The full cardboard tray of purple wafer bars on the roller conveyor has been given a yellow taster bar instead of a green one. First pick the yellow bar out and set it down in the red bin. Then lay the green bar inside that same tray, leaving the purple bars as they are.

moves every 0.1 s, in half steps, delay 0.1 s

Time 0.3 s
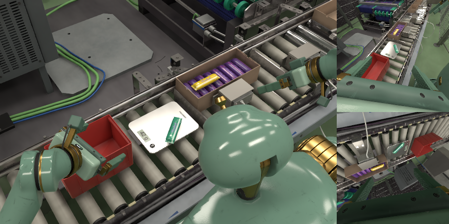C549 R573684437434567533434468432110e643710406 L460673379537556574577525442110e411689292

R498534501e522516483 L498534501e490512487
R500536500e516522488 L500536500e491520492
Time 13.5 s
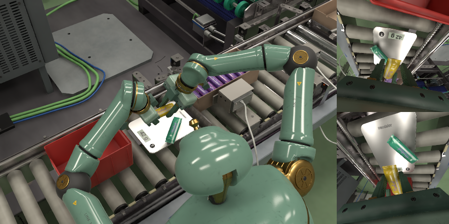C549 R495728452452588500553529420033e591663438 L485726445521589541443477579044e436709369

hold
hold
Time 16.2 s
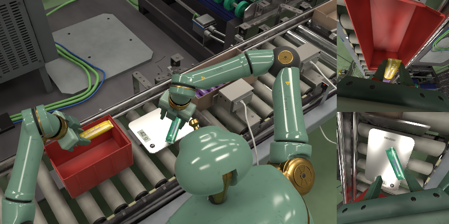C549 R501736445485597520588522459060e580666441 L433720418533585542443482580033e408713334

R508508491514484485500e483534518
R505504494510490490500e488528514
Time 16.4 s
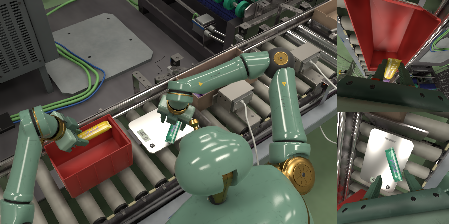C549 R503738444491596526593518467060e578669443 L432720418533585542443482580033e408713334

Re493516508
R502500499502498499500
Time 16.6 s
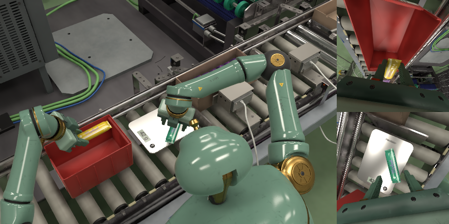C549 R503738444494595529595515472060e576673444 L433720418532585542443482580033e408713334

hold
L500498500499500498500
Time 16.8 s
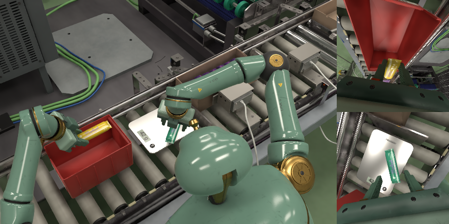C549 R503739444494595529595515473060e576673444 L433720418532585542443482580033e408713334

hold
hold
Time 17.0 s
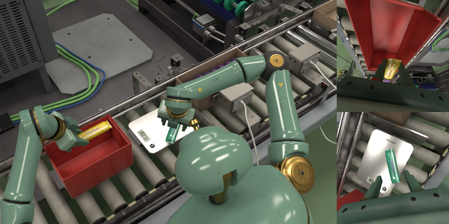C549 R503739444494595529595515473060e576673444 L432720418533585541443483580033e408712334

R502508506 L500508497
R502522513 L502522499499500498500
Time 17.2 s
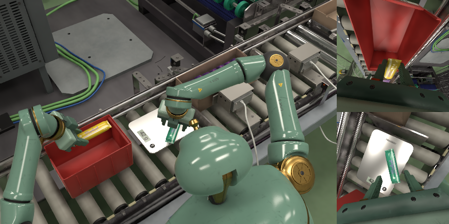C549 R503739444494595530595515473060e576673445 L432720418533585541443483580033e408713334

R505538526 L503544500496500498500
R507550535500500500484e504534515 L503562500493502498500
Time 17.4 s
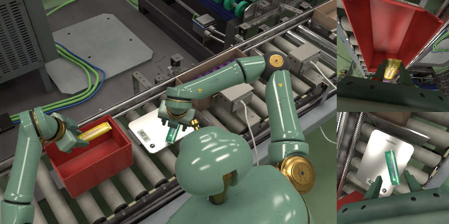C549 R503742446494595530595515473060e577675446 L432723418534585541443484580033e408715333

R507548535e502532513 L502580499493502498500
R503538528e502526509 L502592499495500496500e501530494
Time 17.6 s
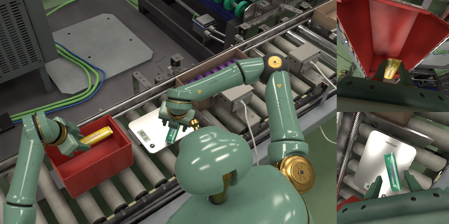C549 R504748450494595529595514472045e577679447 L433731418535586538443487581033e408720333

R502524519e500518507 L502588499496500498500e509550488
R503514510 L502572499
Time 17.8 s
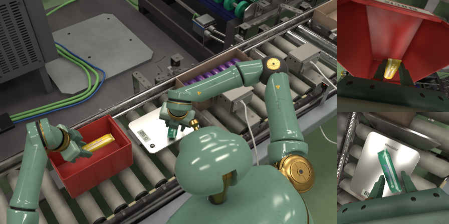C549 R504751453494595529595514472044e577681448 L433741418536586536443489582033e409724331

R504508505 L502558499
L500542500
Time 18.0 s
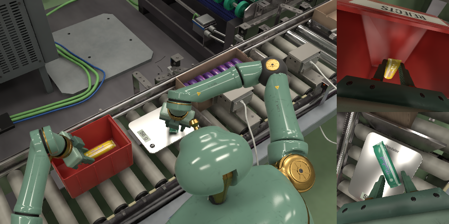C549 R505753454494595529595515472044e578682448 L433749418536586536443489582033e410729330

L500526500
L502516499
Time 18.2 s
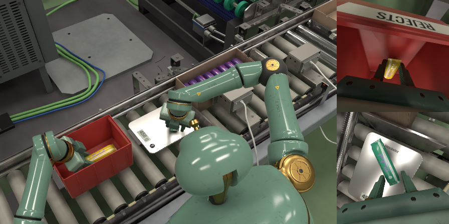C549 R505753454494595529595514472044e577682448 L433753418536586536443489582033e410731330

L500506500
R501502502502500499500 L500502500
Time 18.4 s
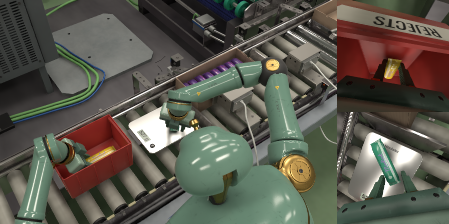C549 R505753454494595529595514472044e577682448 L433754418536586536443489582033e410731329

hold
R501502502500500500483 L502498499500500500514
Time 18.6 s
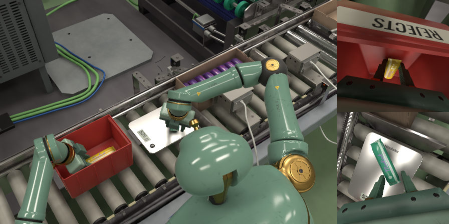C549 R505753454495595529595514472044e577681448 L433754418536586536443489582033e410731329

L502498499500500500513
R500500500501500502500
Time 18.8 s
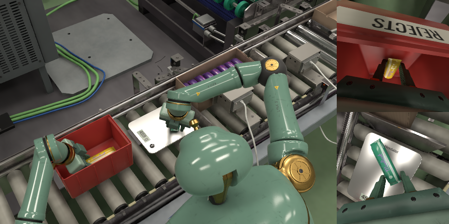C549 R505753454495595529595514472034e577681448 L433754418536586536443489582047e410731329

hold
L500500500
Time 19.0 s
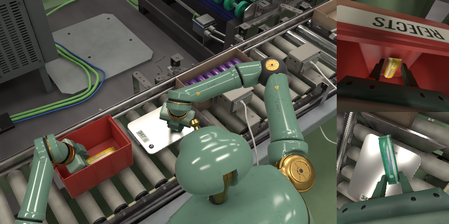C549 R505753454495595530595514472033e577681448 L433754418536586536443489582046e410731329

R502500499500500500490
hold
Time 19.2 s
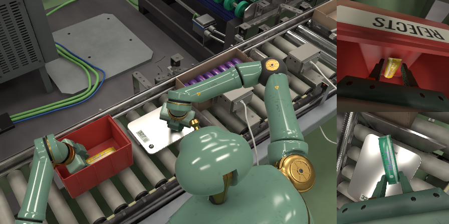C549 R505753454494595530595514472033e577681448 L433755418536586536443489582046e410731329

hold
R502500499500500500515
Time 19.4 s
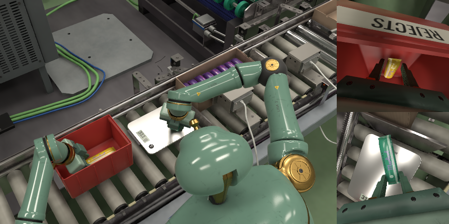C549 R505753454494595530595514472033e577681448 L433755418536586536443489582046e410731329

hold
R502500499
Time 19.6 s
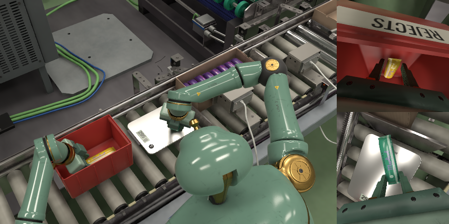C549 R504753454494595530595514472047e577681448 L433755418536586536443489582046e410731329

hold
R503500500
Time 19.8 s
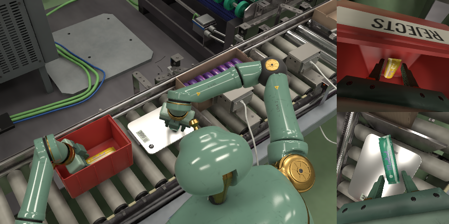C549 R504753454494595530595514472048e577681448 L433755418536586536443489582046e410731329

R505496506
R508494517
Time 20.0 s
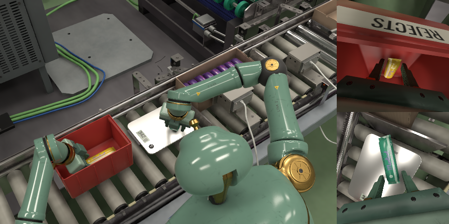C549 R505753454495595530595514472048e578681448 L433755418536586536443489582046e410731329

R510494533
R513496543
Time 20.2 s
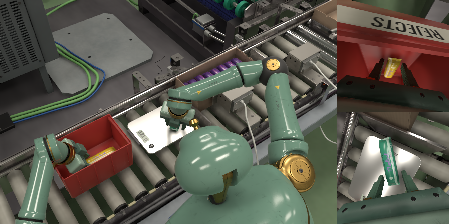C549 R506752457495595530595514472048e579681448 L433755418536586536443489582046e410731329

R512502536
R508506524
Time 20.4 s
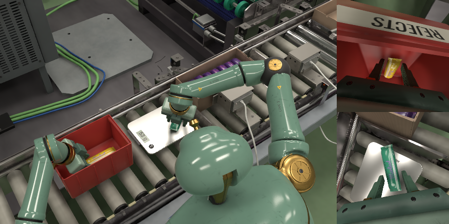C549 R507752462495595530595514472048e581682448 L433755418536586536443489582046e410731329

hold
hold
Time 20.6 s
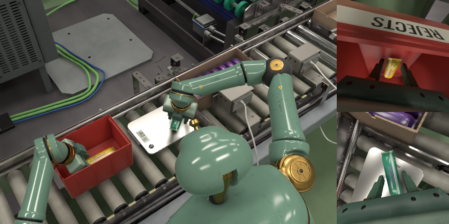C549 R507753463494595529595514472048e581682448 L433755418536586536443489582046e410731329

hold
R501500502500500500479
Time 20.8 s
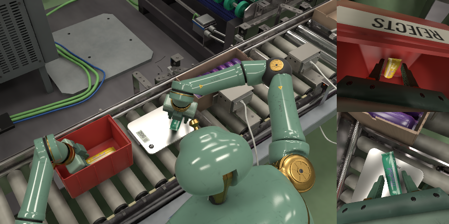C549 R507753464495595530595514472048e581682448 L433755418536586536443489582046e410731329

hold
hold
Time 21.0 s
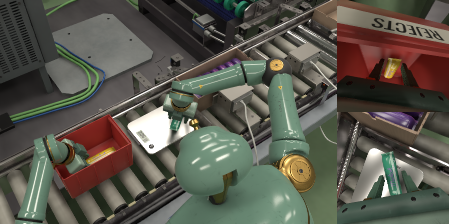C549 R507753464495595529595514472034e581682448 L433755418536586536443489582046e410731329

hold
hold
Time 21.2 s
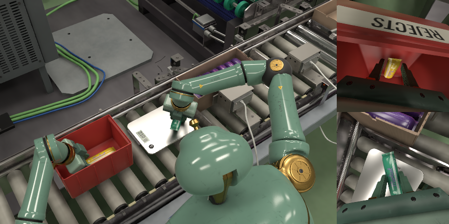C549 R508753464495595529595514472033e581682448 L433755418536586536443489582046e410731329

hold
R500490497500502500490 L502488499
